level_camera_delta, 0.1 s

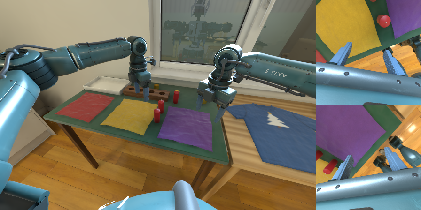R 196 303 330, 0 100 -1, 58 0 -82, 75. L -77 297 453, 0 100 -1, 58 -1 -82, 76. Base. Camera 484, 0 62 78, 100 0 0

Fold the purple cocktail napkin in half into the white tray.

R511506512501518500495 L526507500501519500494
